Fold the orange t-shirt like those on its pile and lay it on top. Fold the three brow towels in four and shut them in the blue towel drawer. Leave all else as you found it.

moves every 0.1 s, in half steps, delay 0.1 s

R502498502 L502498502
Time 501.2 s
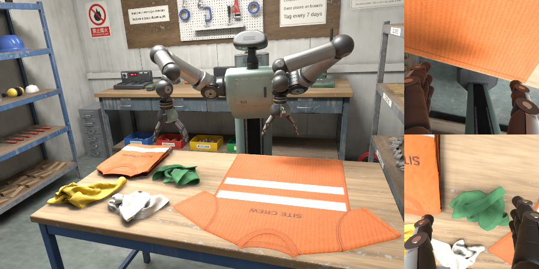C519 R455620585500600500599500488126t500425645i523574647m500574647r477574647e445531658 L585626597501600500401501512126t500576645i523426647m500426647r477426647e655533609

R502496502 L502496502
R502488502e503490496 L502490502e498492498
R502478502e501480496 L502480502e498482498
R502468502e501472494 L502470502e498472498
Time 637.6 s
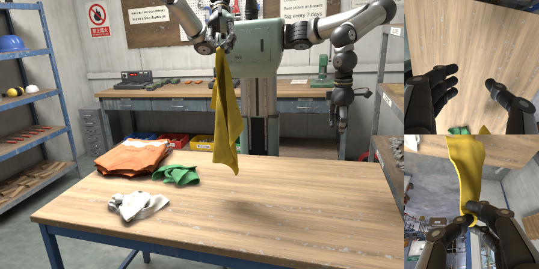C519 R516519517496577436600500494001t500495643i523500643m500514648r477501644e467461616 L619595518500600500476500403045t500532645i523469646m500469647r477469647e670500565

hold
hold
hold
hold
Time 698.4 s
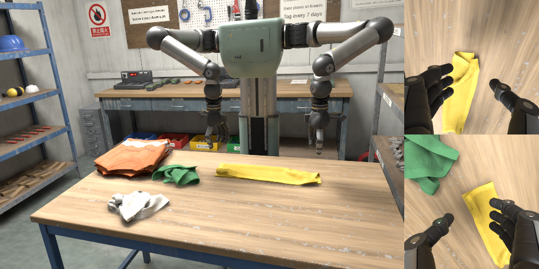C519 R508623571500600500564500577060t500460645i523538647m500538646r477538647e453508598 L606620534500600500475500403061t500540645i523462646m500461646r477462646e667517559

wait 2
R499500504
hold
L497502504i500501500m500501500
L495514503500502500500r500501500
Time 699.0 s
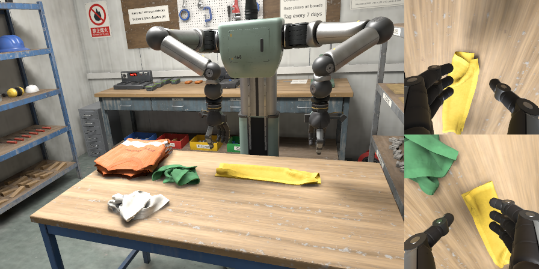C519 R508623571500600500564500577060t500460645i523538647m500538646r477538647e453508598 L606620534500600500475500403061t500540645i523462646m500461646r477462646e667517559

L494526501500504500500
L490534500500504500500t500496500i500502500m500502500r500502500
L486542501500504500500t500499500i500500501m500501500r500500501
L484546501498504500500t500496500i500502500m500502500r500502500
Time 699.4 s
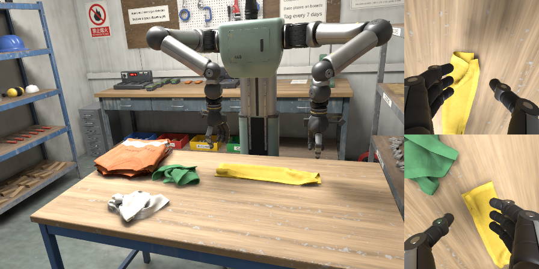C519 R508623571500600500564500577060t500460645i523538647m500538646r477538647e453508598 L605626534500600501473501404059t500539645i523462646m500462646r477462646e665519558

L484550501498504500500t500499500i500501500m500501500r500501500
L484550501500504500500
L486548501500504500500i500501500m500501500r500501500
L486544501
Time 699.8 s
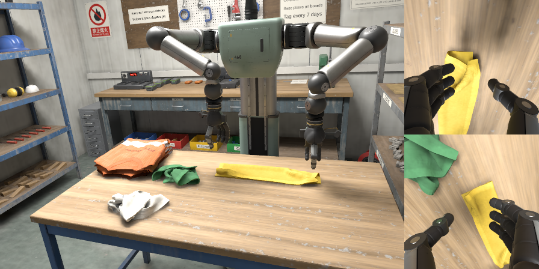C519 R508623571500600500564500577060t500460645i523538647m500538646r477538647e453508598 L602637533500600501470501405056t500537645i523463646m500463647r477463647e659525555

L487536502498504502500i500501500m500501500r500501500
L491528503i500501500m500501500r500501500
L493518503500504500500m500501500e485506493
L497508504e487500494
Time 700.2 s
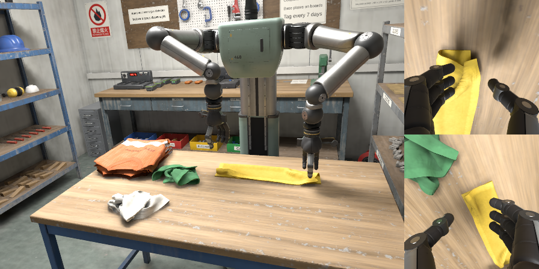C519 R508623571500600500564500577060t500460645i523538647m500538646r477538647e453508598 L599645533500600500468500405055t500537645i523464647m500464647r477464647e656529553

hold
hold
hold
L500506500
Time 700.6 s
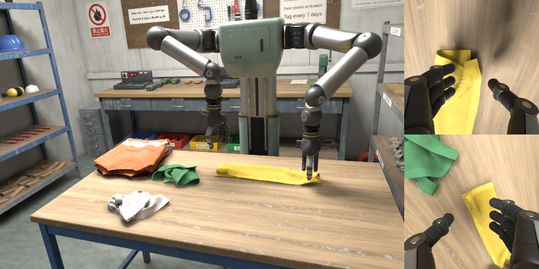C519 R508623571500600500564500577060t500460645i523538647m500538646r477538647e453508598 L599647533500600500467500406055t500537645i523464647m500464647r477464647e654529552

L502518500
L502526502
L502528502
L502524502
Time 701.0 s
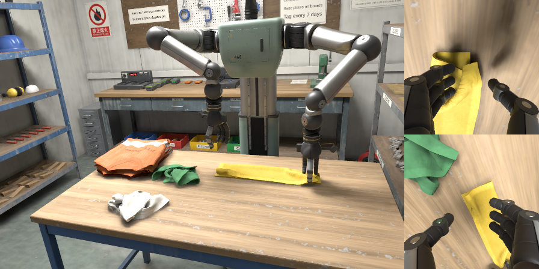C519 R508623571500600500564500577060t500460645i523538647m500538646r477538647e453508598 L599651533500600500467500406055t500537645i523464647m500464647r477464647e653531552

L502518500
L502510502
hold
L500498502
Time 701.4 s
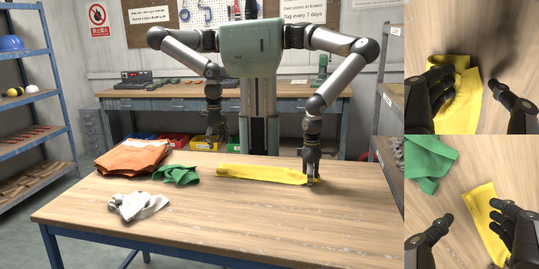C519 R508623571500600500564500577060t500460645i523538647m500538646r477538647e453508598 L600655533500600500467500406055t500537645i523465647m500465647r477465647e652534552

Lt500498500i500502500m500502500r500502500
Li500501500m500501500r500501500
Lt500493499i500503500m500503500r500503500
Lt500497500
Lt500495499i500503500m500503500r500503500
Lt500501500i500501500m500501500r500501500
Lt500497500i500502500m500502500r500502500
Lt500492498i500504499m500505499r500505499
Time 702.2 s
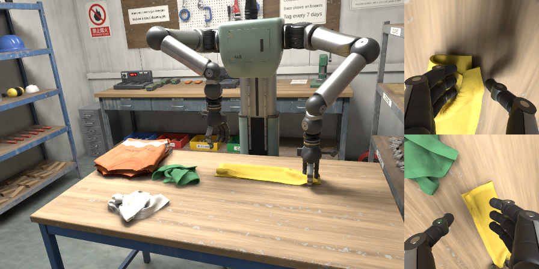C519 R508623571500600500564500577060t500460645i523538647m500538646r477538647e453508598 L600655533500600500467500406047t500532644i523468647m500467647r477467647e652534552

L499498504t500498500i500503500m500503500r500503500
Lt500496500i500503500m500503500r500503500
Lt500492498i500505499m500505499r500505499
Lt500489498i500506499m500506499r500506499
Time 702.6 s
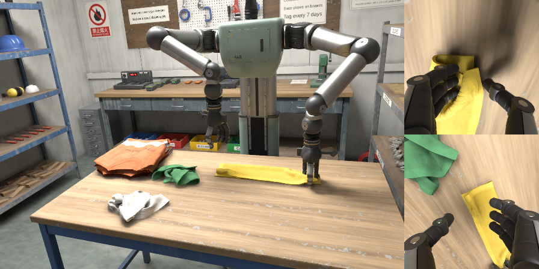C519 R508623571500600500564500577060t500460645i523538647m500538646r477538647e453508598 L600655533500600500467500406040t500528644i523471646m500471646r477471646e653534552

Lt500490498i500506499m500507499r500506499
Lt500490498i500507499m500507499r500507499
Lt500491498i500507499m500507499r500507499
Lt500492498i500507499m500506499r500507499
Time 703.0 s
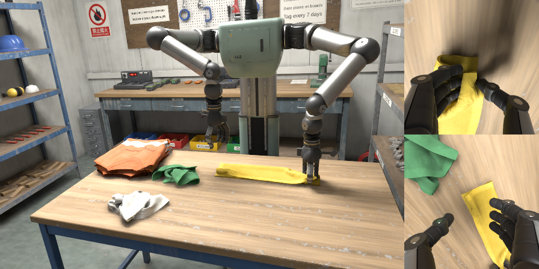C519 R508623571500600500564500577060t500460645i523538647m500538646r477538647e453508598 L600655533500600500467500406021t500517642i523478645m500478645r477478645e653534552

Lt500493498i500506499m500506499r500506499
Lt500494499i500505500m500506500r500505500
L501498504t500495499i500504500m500505500r500505500
Lt500495499i500504500m500505500r500505500
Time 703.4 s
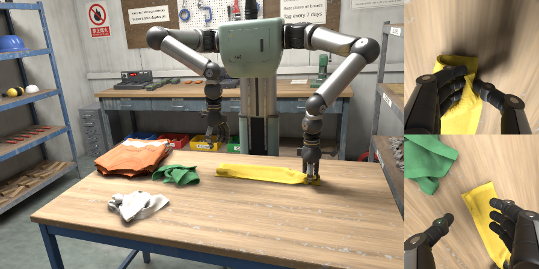C519 R508623571500600500564500577060t500460645i523538647m500538646r477538647e453508598 L600655533500600500467500406007t500510640i523485644m500484645r477484645e653534552

Lt500495499i500504499m500505499r500505499
Li500504499
Lt500495499i500504500m500506499r500503500
Lt500494499r500503500
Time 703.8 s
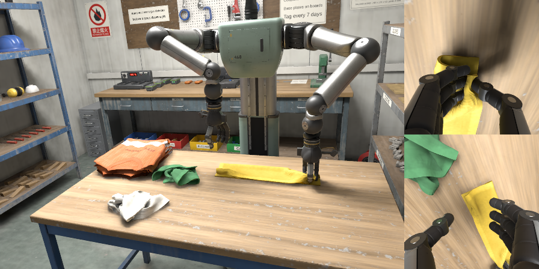C519 R508623571500600500564500577060t500460645i523538647m500538646r477538647e453508598 L600655533500600500467500406004t500507640i523489644m500486645r477489644e653534552

Lt500494498i500503500m500507498r500503500
Lt500493497i500503499m500508497r500503499
L499498504t500493497i500504499r500503499
hold
Lm500509498
Lt500493497r500502500
hold
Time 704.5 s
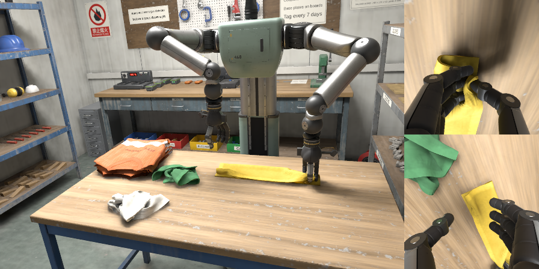C519 R508623571500600500564500577060t500460645i523538647m500538646r477538647e453508598 L600655534500600500467500406003t500506641i523494644m500486646r477493644e653534552

Lm500510497r500502500
Lt500492497i500502500r500502499
hold
Lr500502499
Lt500492496m500511496r500503499
L501498504i500502499
L504490509
L507480516
L508470522
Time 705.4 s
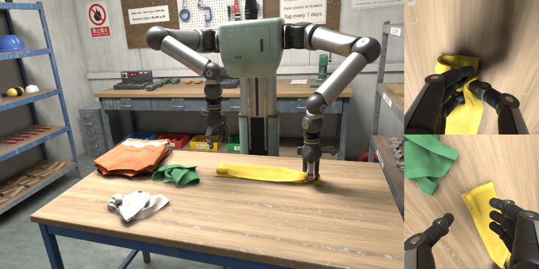C519 R508623571500600500564500577060t500460645i523538647m500538646r477538647e453508598 L601653535500600500467500406003t500506642i523495644m500485647r477494644e654534553

L509466528
L511468530
L511470530
L512476533
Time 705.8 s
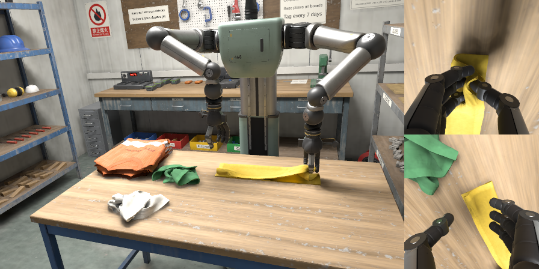C519 R508623571500600500564500577060t500460645i523538647m500538646r477538647e453508598 L603647540500600500467500406003t500506642i523495644m500485647r477495644e659530555

L512482535
L512484537e517490509
L513484539e517488509
L511486539
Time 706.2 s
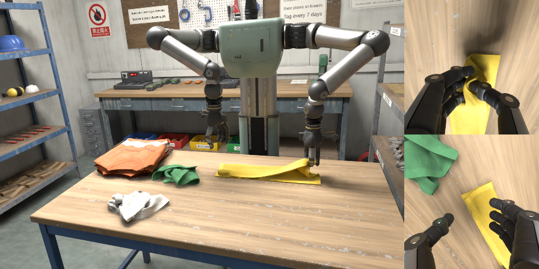C519 R508623571500600500564500577060t500460645i523538647m500538646r477538647e453508598 L606643548500600500467500406003t500506642i523495644m500485647r477495644e664528558

L510488534
L509490528
L508492524
hold
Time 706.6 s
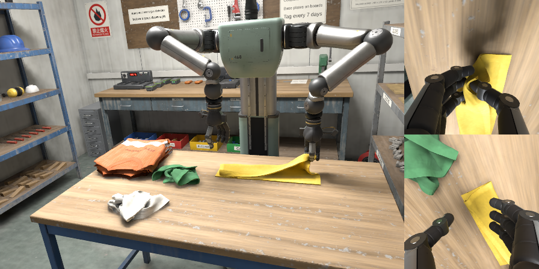C519 R508623571500600500564500577060t500460645i523538647m500538646r477538647e453508598 L608641554500600500467500406003t500506642i523495644m500485647r477495644e668527560

hold
hold
hold
L499498504
hold
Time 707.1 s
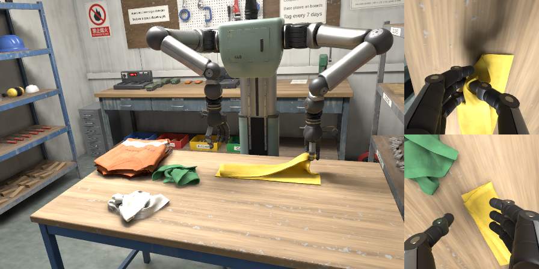C519 R508623571500600500564500577060t500460645i523538647m500538646r477538647e453508598 L608641555500600500467500406003t500506642i523495644m500485647r477495644e669527561

hold
hold
L503492505
L508488510
L512482514
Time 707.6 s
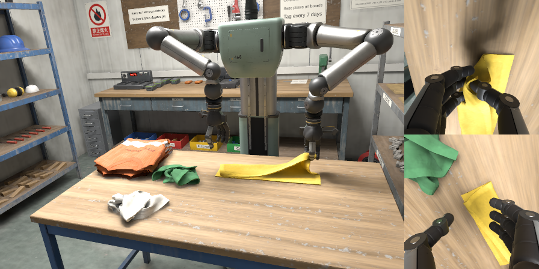C519 R508623571500600500564500577060t500460645i523538647m500538646r477538647e453508598 L608640555500600501467500406003t500506642i523495644m500485647r477495644e669527561

L515480517
L515478517
L516480515
L512482512
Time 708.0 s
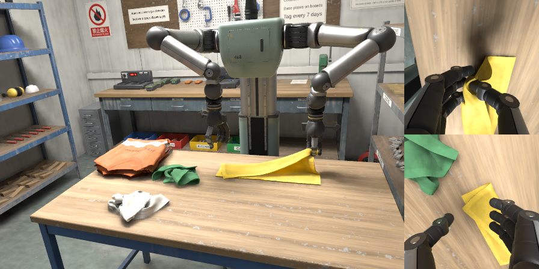C519 R508623571500600500564500577060t500460645i523538647m500538646r477538647e453508598 L611636558500600500467500406003t500506642i523495644m500485647r477495644e674525565

L508486510
L503492507
hold
L499498504
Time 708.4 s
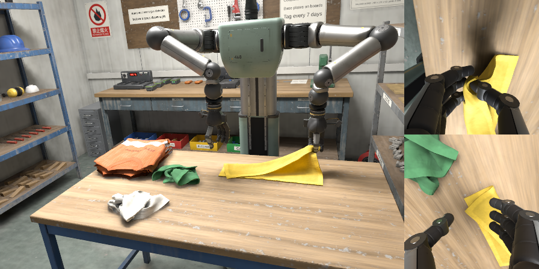C519 R508623571500600500564500577060t500460645i523538647m500538646r477538647e453508598 L614634560500600500467500406003t500506642i523495644m500485647r477495644e676524567

hold
hold
L498498500507488493500
L496498497515478486500
L495498495517476485500
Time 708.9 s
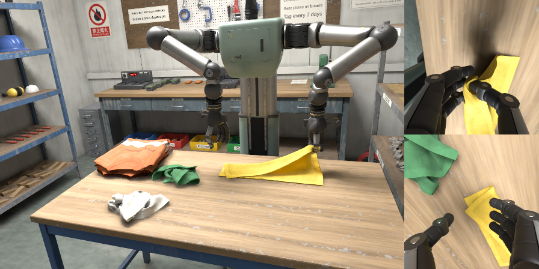C519 R508623571500600500564500577060t500460645i523538647m500538646r477538647e453508598 L614634560502600503470503405003t500506642i523495644m500485647r477495644e675524566

L497498495517474485500
L499500496519474485500
L499500496519474485500
L499500496517476485500e454498471
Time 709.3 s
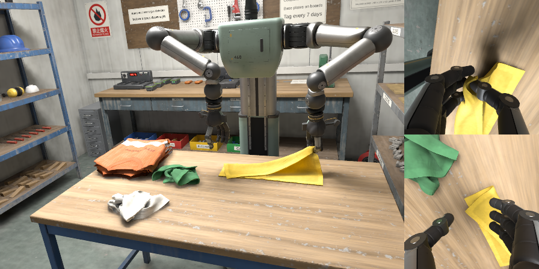C519 R508623571500600500564500577060t500460645i523538647m500538646r477538647e453508598 L613634559511598517490519402002t500505641i523495644m500485647r477495644e666524558

L499500496517476485500
L499500494519474485500
L499500496519474485500t500492497e459504480
L499500496517476485500e451496477
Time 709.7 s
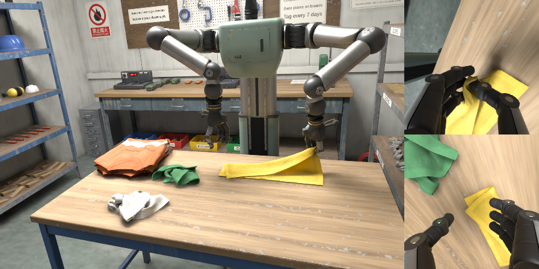C519 R508623571500600500564500577060t500460645i523538647m500538646r477538647e453508598 L614634557517593533511532406002t500505641i523495644m500485647r477495644e657525553

L499500496517476485500
L499498496517474485500m500512496
L498500498517476487500e456508484
L498500500510484492500
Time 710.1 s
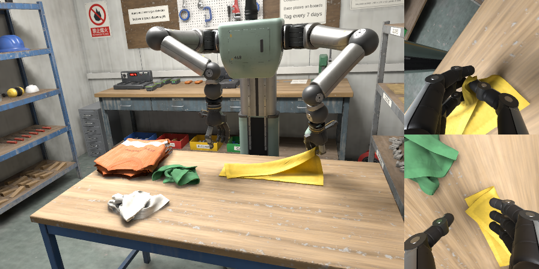C519 R508623571500600500564500577060t500460645i523538647m500538646r477538647e453509598 L614634556519585549533541415002t500504642i523495644m500485647r477495644e648526549

L500498502i500502500m500513496
L501498504500500500500
Lr500502500
Lt500492496
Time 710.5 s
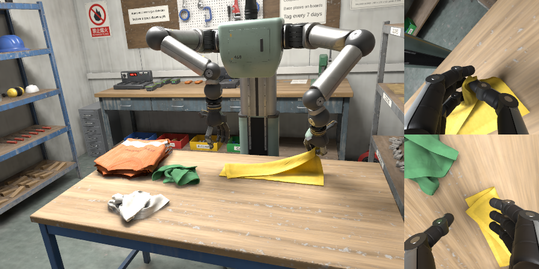C519 R508623571500600500564500577060t500460645i523538647m500538646r477538647e453508598 L614635556519582554540544420002t500504642i523496644m500485648r477495644e645526548

Lm500513495r500503499
L493502495t500491496i500502499
L488506486
L486510477
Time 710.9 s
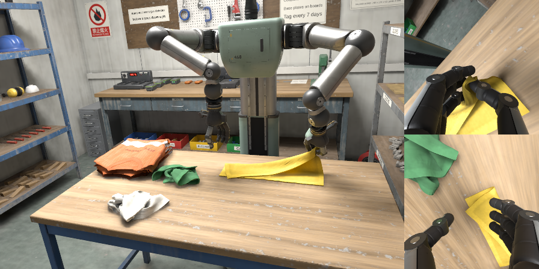C519 R508623571500600500564500577060t500460645i523538647m500538646r477538647e453508598 L613635555519582554540544419002t500504642i523496644m500485648r477495644e644526548

L485512473m500514495
L483514472r500503499
L482516474
L484516475500504502500
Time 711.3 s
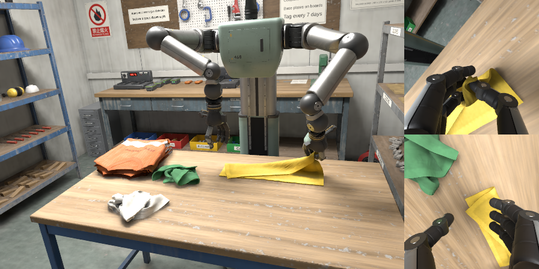C519 R508623571500600500564500577060t500460645i523538647m500538646r477538647e453508598 L610638549519582554540544420002t500504642i523497644m500485648r477495644e638529546

L486518475501508506500
L488520475501508506500
L488522477501508506500
L488522477501510506500
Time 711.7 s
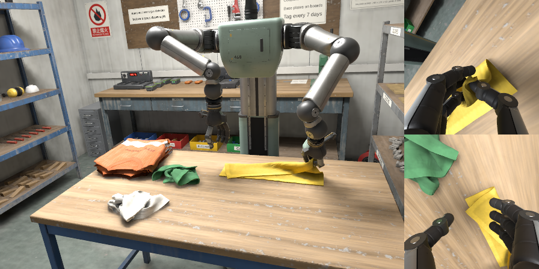C519 R508623571500600500564500577060t500460645i523538647m500538646r477538647e453508598 L607642543519582554535546418002t500504642i523497644m500485648r477495644e629532545

L487520481501510506500
L490516486501510506500
L494510489501510506500
L497504495
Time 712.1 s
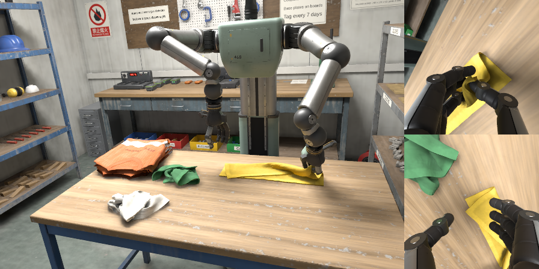C519 R508623571500600500564500577060t500460645i523538647m500538646r477538647e453508598 L605647538519582554527549417002t500504642i523497644m500485648r477496644e621536545

hold
hold
L502498502
hold
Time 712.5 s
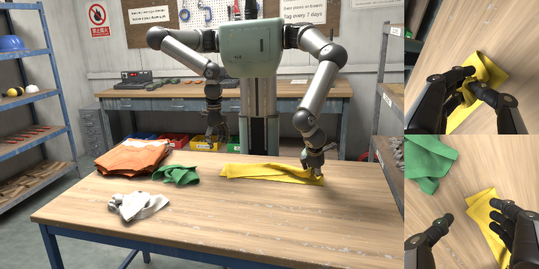C519 R508623571500600500564500577060t500460645i523538647m500538646r477538647e453508598 L604648537519582554524549416002t500504642i523497644m500485648r477496644e620537545

hold
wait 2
R509512497500502498500t500501500
R520528491503504496500t500505500i500498500m500498500r500498500
R527540485503506496500t500501500i500499500m500499500r500499500
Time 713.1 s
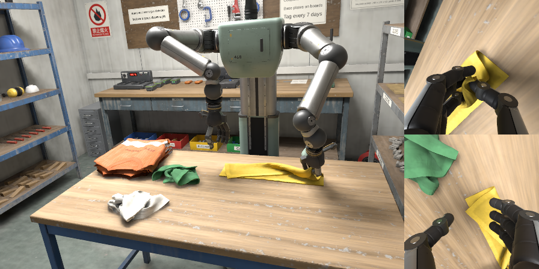C519 R509624571501600500564499577060t500461645i523538647m500538646r477538647e454509598 L604648537519582554524549416002t500504642i523497644m500485648r477496644e620537545

R532548481503508496500t500504500i500495500m500495500r500495500
R536554480505506497500t500504500i500495500m500495500r500495500
R538556479505506497500t500505500i500495500m500495500r500495500
R536556480503506496500t500505500i500495500m500495500r500495500e545544476
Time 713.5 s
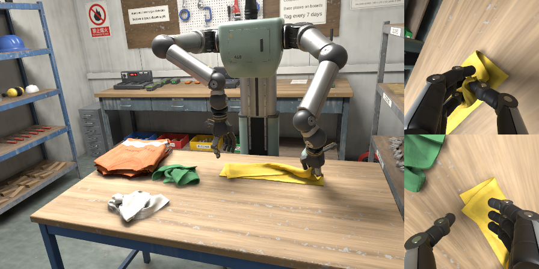C519 R516634567503600504568495574053t500464645i523534647m500535646r477534647e460518593 L604648537519582554524549416002t500504642i523497644m500485648r477496644e620537545

R531552485501506496500i500498500m500498500r500498500
R522544490503506496500t500508498i500495499m500496499r500495499 L499498504
R514538492503506496500t500502500i500497500m500498500r500497500
R507530497t500502500i500499500m500499500r500499500
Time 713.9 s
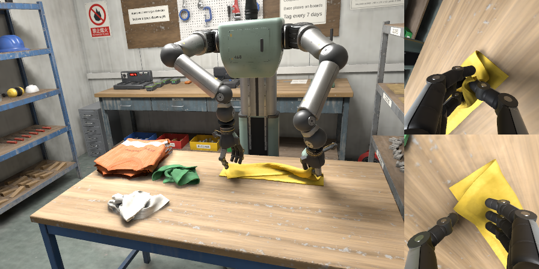C519 R522646563506600506571491570044t500469645i523530647m500531646r477530647e468527589 L604648537519582554524549416002t500504642i523497644m500485648r477496644e620537545

R500526502t500507499i500496500m500496500r500496500
R498520502t500501500i500499500m500498500r500499500
R500520502500502500500t500504500i500497500m500497500r500497500
R500516502t500498501i500500501m500499500r500501500
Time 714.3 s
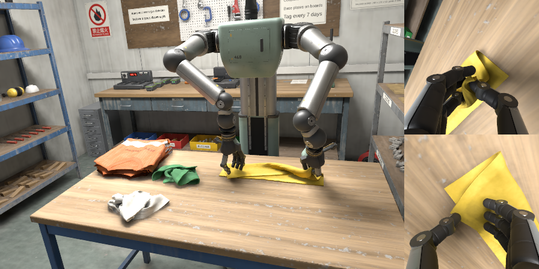C519 R523652562507600507572490569036t500474644i523527646m500528646r477527646e470532589 L604648537519582554524549416002t500504642i523497644m500485648r477496644e620537545

R500514502i500501500r500501500
R500510502i500501500r500501500
R499508504
hold
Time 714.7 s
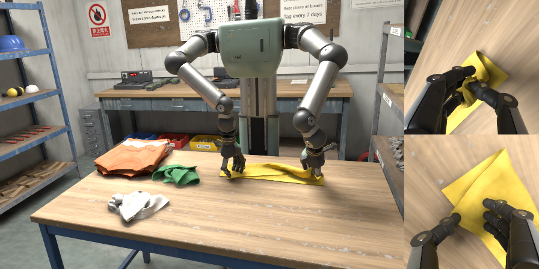C519 R523656562507600507572490568036t500473645i523527647m500527646r477527646e471535589 L604648537519582554524549416002t500504642i523497644m500485648r477496644e620537545

Rt500498500
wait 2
R498502502t500499500m500501500
R496502499500500498500t500505499i500497500m500498500r500497500
R494500497t500511497i500494499m500494499r500494499
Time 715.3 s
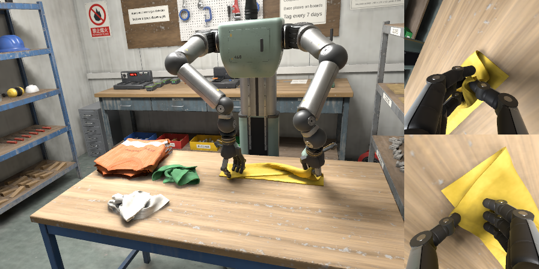C519 R523656562507600507572490569036t500473644i523527647m500527646r477527646e471535589 L604648537519582554524549416002t500504642i523497644m500485648r477496644e620537545

R492500497502500498500t500515496i500491498m500492498r500492498
R494500497t500514496i500491498m500492498r500492498
R494500499t500511497i500492498m500493499r500493499
R494500499500500498500t500507498i500494499m500494499r500494499
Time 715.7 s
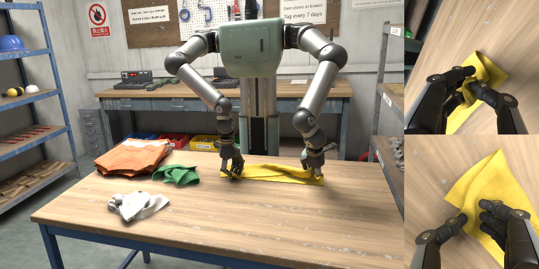C519 R522656561508599508572489568016t500486641i523519645m500520645r477520645e471535589 L604648537519582554524549416002t500504642i523497644m500485648r477496644e620537545

R494500499t500506499i500494499m500495500r500494500
R494498497500500498500t500505499m500495499
R494498497t500505499i500495499m500495499r500495499
R494500497t500505499i500495499m500495499
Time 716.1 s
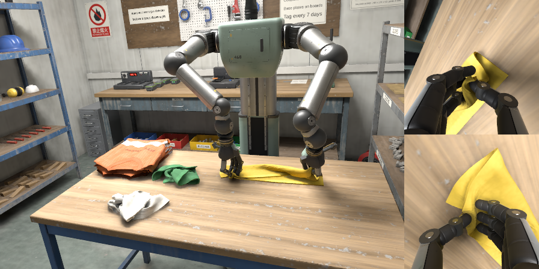C519 R521656560509599509572487568007t500491640i523514644m500516645r477515645e470535589 L604648537519582554524549416002t500504642i523497644m500485648r477496644e620537545

R494500497502500498500t500505499m500494499r500496499
R494500499i500496500r500496500
R496500499t500505499i500496500m500494499
Rt500506498i500495500m500493499r500496500
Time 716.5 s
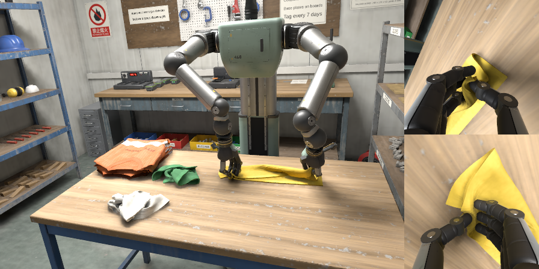C519 R520656559510599510572486568005t500492641i523512645m500515645r477512645e470535589 L604648537519582554524549416002t500504642i523497644m500485648r477496644e620537545

R498500500500500498500i500495499r500496499
Rt500507497i500494498m500492498r500496499
R498500502t500508497m500492498r500496499
hold
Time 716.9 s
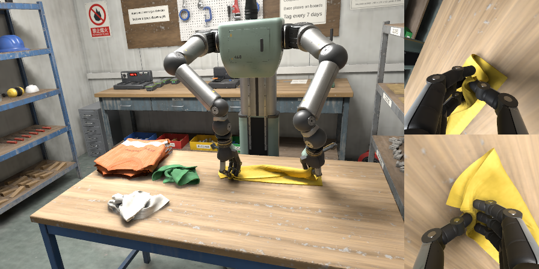C519 R520656559511599510572485568004t500492641i523511645m500514646r477510645e470536589 L604648537519582554524549416002t500504642i523497644m500485648r477496644e620537545

hold
Ri500495499m500491498r500496499
Rt500508496m500491497
Ri500494498
Rt500509496i500494498m500491497
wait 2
R499494504 L501490504493504505500
R499484508m500490497 L503482507484508507500
R498476510r500497499 L503474509480510511500
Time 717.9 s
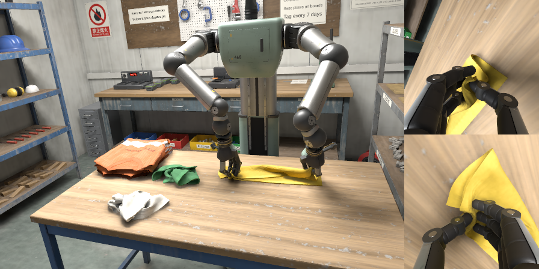C519 R520656559511599510572485568004t500492642i523509645m500514647r477508645e469535590 L604647537518583552522548415002t500504642i523497644m500485648r477496644e622535545

R498472512t500509496 L502470511478510510500
R498468514r500497499 L502466511478508510500
R498464514i500497499e492474499 L500464512480508511500
R496460520497496504500t500509496 L502464513480510511500e553464512
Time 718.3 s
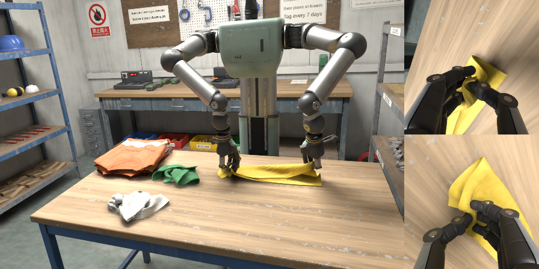C519 R520650561511599510572485568003t500493642i523506644m500514647r477506644e466531590 L605642539515592537513535407002t500504642i523497644m500485648r477496644e639527546

R494454523495492505500 L502462511480510511500
R492448531493492507500m500489496 L502462511480510511500
R492444535493492507500t500510495 L502466513480510511500
R492444535493492507500 L502470513480510511500e555492524
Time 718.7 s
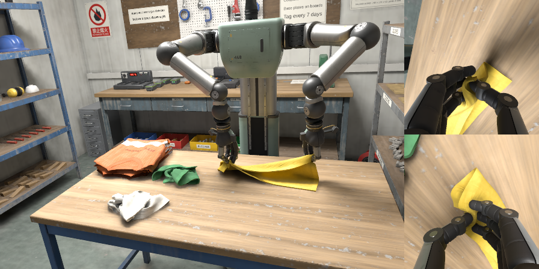C519 R519641565507600507569490571003t500493642i523505644m500514647r477506644e463523591 L605634540509597521503521402002t500504642i523497644m500485648r477496644e651519550

R492448535493492507500r500498499 L502472511480508511500e556502528
R492458531495492507500 L503478509480508511500e550504529
R494470523495492507500 L503484507480510509500
R496482513i500498500 L501490504
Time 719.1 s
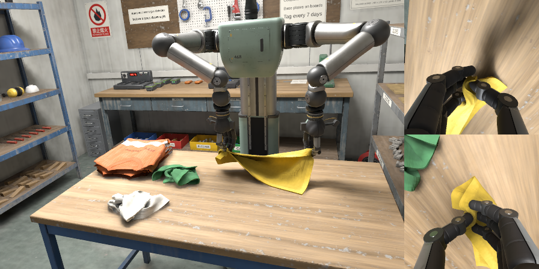C519 R517630572502600502565498576003t500494642i523505644m500514647r477505644e459515593 L605629542502600506495506400002t500505642i523497644m500485648r477496644e663518557

Rt500509496 L497494504496502501500
R498500502
Ri500498499 L498498502
Rt500510495m500488496
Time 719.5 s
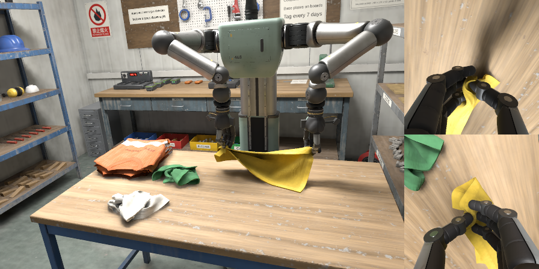C519 R517628573500600500564500577003t500494642i523504644m500514647r477505644e459513594 L605628542500600500492500400002t500505642i523497644m500485648r477496644e666518559

hold
L501500504
L502500502
hold
